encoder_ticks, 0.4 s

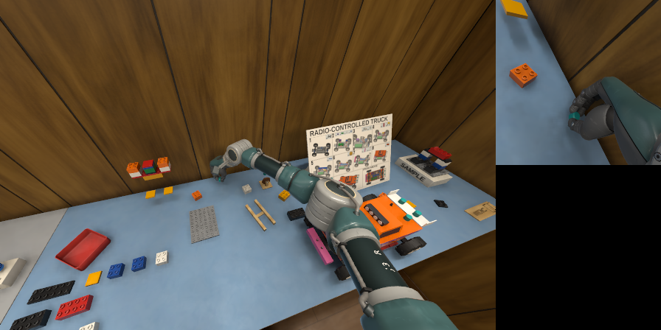R joints 73 -3 -83 55 78 -48 -9, 603 244 857, 1 3 -100, 42 91 3, 8, tips 16 34 125, 24 56 125, 7 58 126, -10 40 61, -21 39 55. Torso joints 669. Base. Camera 136 17 1397, 72 15 -68, 21 -98 0
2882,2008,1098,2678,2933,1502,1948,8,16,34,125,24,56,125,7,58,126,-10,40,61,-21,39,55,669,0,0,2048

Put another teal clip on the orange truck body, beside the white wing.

2892,2012,1104,2687,2934,1490,1954,0,16,45,122,23,52,124,6,52,123,-10,41,57,-21,41,52,669,0,0,2048
